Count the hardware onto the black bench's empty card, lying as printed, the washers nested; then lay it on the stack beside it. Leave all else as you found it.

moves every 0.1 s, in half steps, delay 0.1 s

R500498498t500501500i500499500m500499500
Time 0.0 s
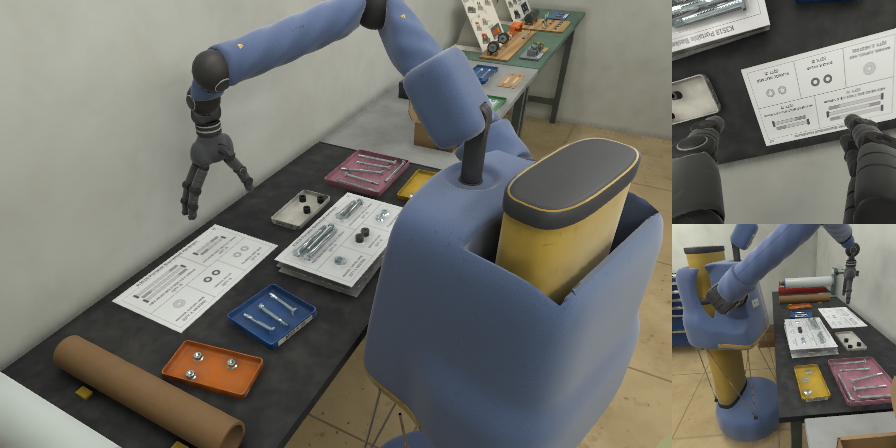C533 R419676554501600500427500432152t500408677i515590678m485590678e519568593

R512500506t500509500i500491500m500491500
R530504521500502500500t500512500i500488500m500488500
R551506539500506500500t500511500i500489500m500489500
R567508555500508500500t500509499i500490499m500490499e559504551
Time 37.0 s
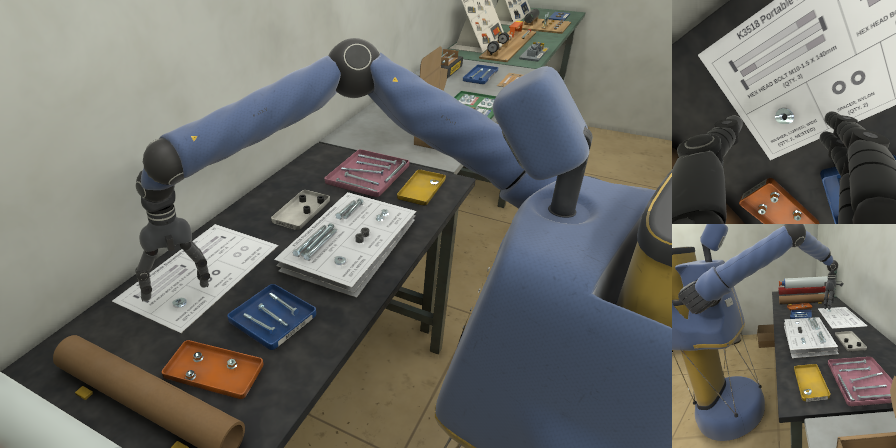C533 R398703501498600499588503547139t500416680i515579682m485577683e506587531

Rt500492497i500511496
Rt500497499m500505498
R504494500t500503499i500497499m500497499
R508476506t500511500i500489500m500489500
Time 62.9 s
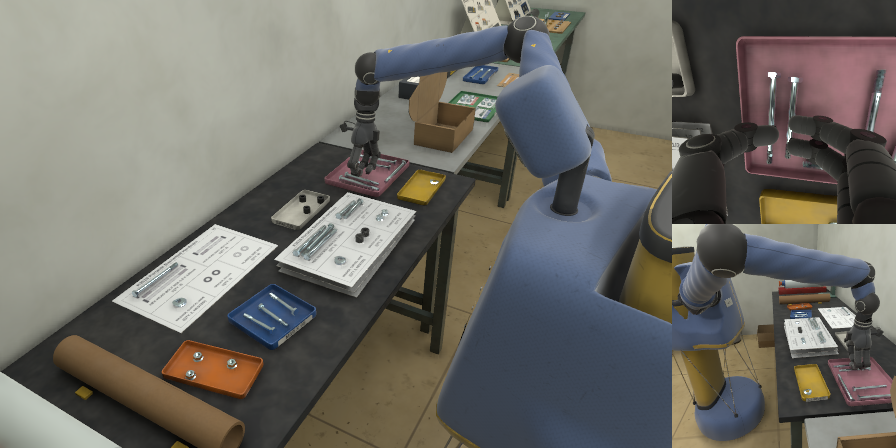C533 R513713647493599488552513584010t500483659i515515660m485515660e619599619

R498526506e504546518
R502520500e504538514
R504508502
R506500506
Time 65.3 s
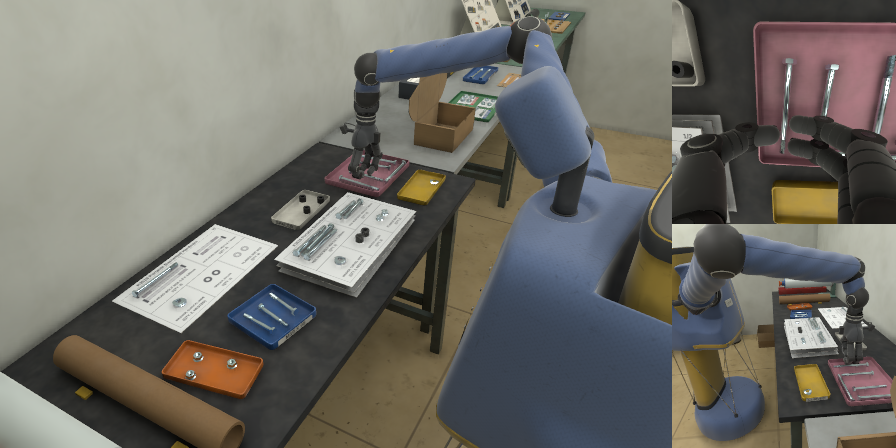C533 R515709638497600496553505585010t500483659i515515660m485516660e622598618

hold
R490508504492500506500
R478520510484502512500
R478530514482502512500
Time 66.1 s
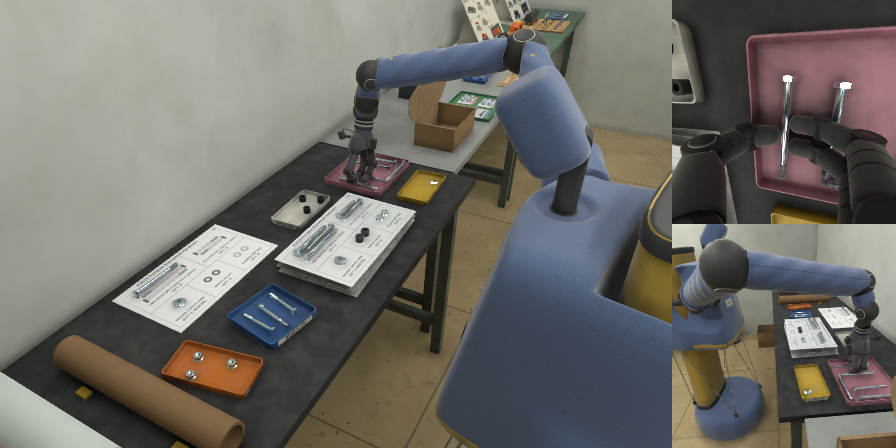C533 R510717640490598483553520582010t500483659i515515660m485516660e622607622

hold
hold
Rt500505500i500496500m500495500
hold
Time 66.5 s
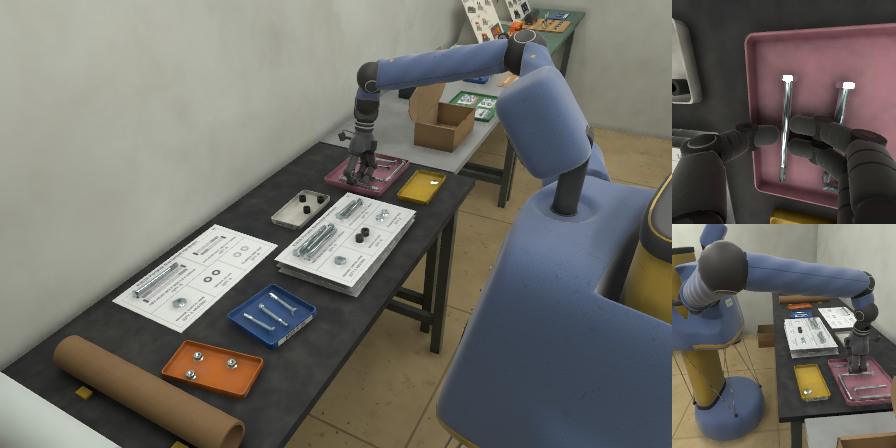C533 R510718640489598483553521582009t500484659i515515660m485515660e622608622

Rt500505500i500495500m500495500
Rt500504500i500495500m500495500
Rt500500499i500499500m500499499
Rt500503497i500498498m500497498
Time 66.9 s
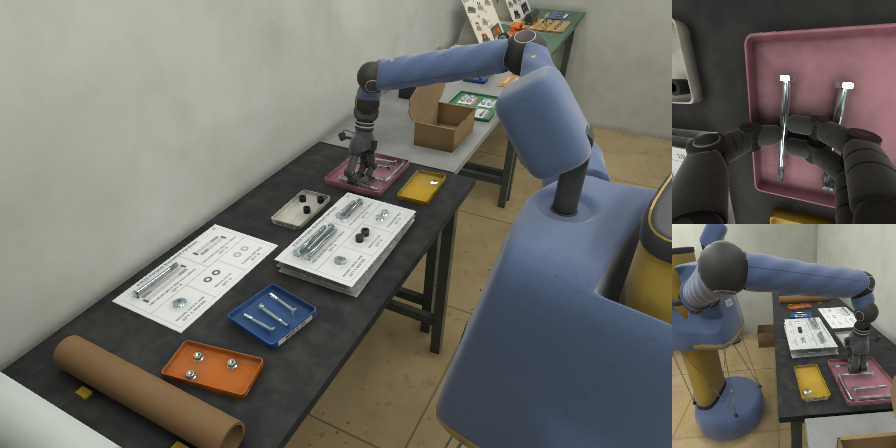C533 R510717640489598482553521582002t500487660i515512661m485512661e622608622

hold
Rt500505497i500497498m500496498
Ri500496498
hold
Rt500506497i500495498m500495498
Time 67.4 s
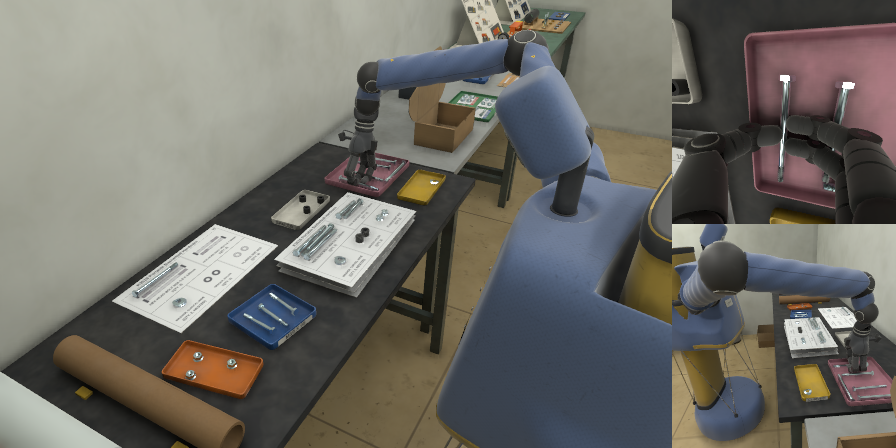C533 R510718640489598482553521582003t500487659i515512660m485512660e622608622

R500486498
R500464498
R496436492500506500500
R488416484500516500500e502470490
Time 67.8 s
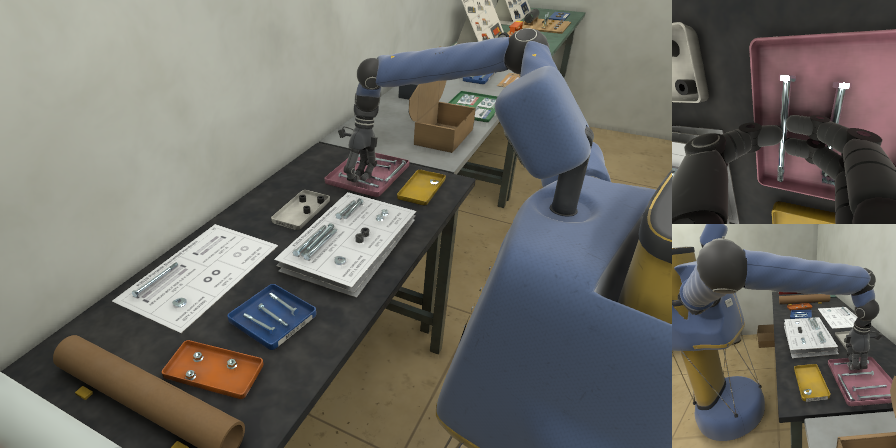C533 R510711640488598483554521581002t500487659i515512660m485512660e623605621

R469418467500522500500e492472490
R447434447500524500500e474478492
R431460433500526500500e460488493
R421478425500526502500e452496497
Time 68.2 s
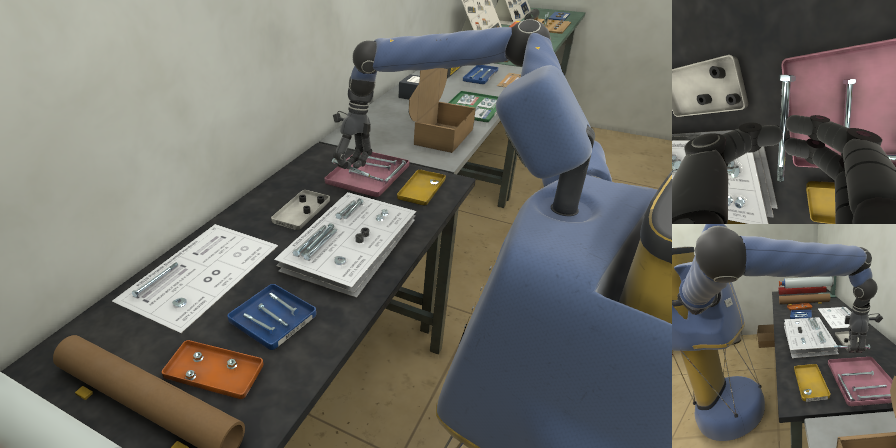C533 R500698631485598485568521571002t500487659i515512660m485512660e619599619

R421494423498526502500e448504499
R421496421498526502500e444506499
R421498421500526502500e442506497
R421496423500526504500e438504495
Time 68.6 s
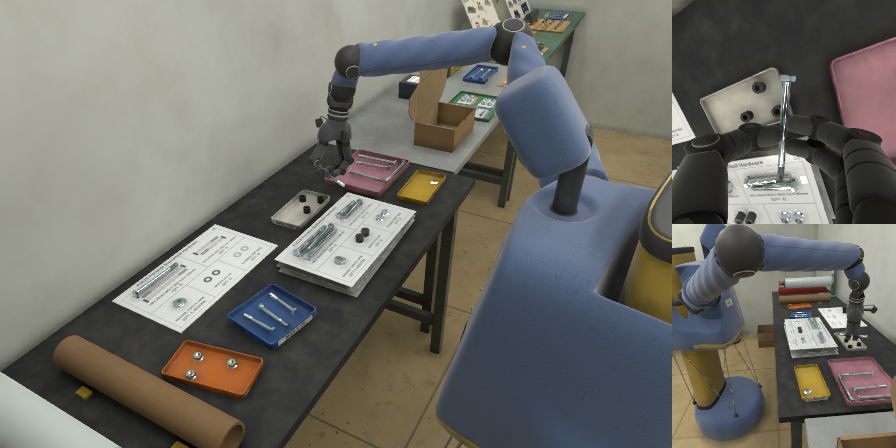C533 R485697617482598488579521558002t500487659i515512660m485512660e610599618

R421496421498524504500e434502491
R421496423498524502500
R421496423500526502500
R419496420500526504500
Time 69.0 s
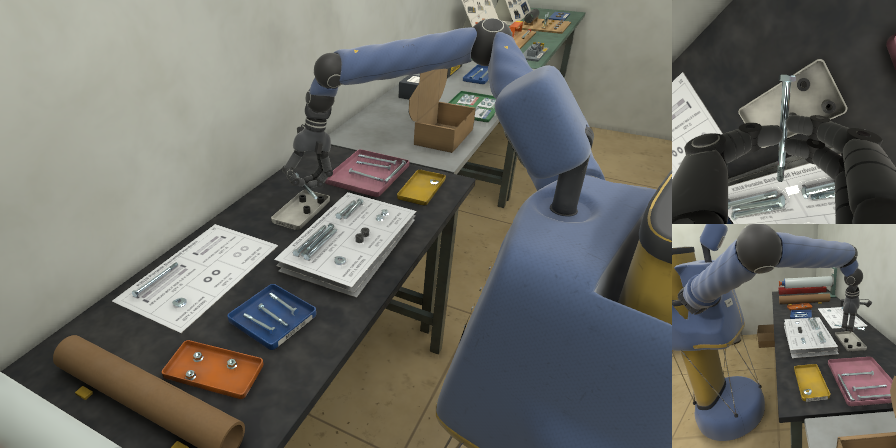C533 R466697599479598492589522540002t500487659i515512660m485512660e591598615

R421496423500526504500
R421498423500526502500e418502474
R421498421500526502500e415500468
R421496421500524502500e415502466
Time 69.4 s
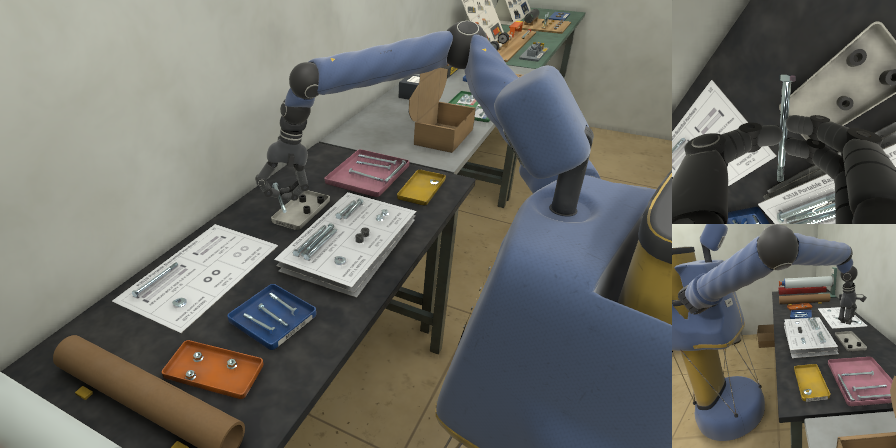C533 R451698585477597496594523525002t500487659i515512660m485512660e578598611

R421496423500524504500e415504462
R421496423500526504500e413504458
R421496421500526502500e411506452
R421496423500526502500e411506448
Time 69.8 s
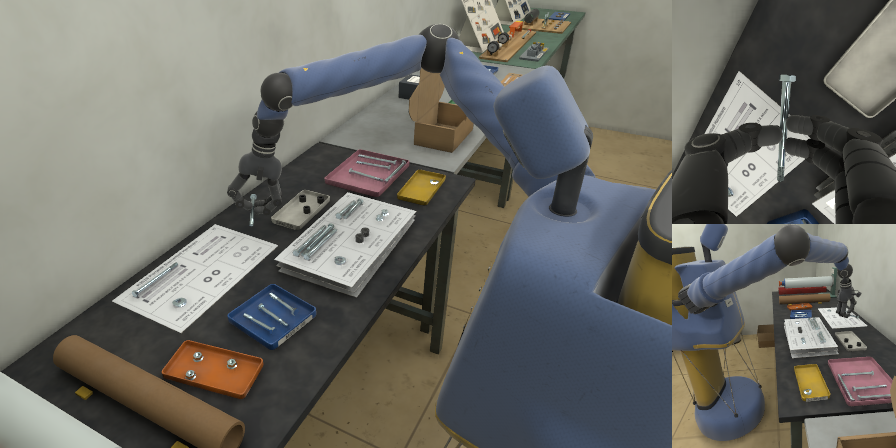C533 R431697567475597500597524504002t500487659i515512660m485512660e555598599

R421498423500526502500e409510442
R421496423500526502500e411510438
R421498421500526502500e411512432
R421498421500526504500e413510426
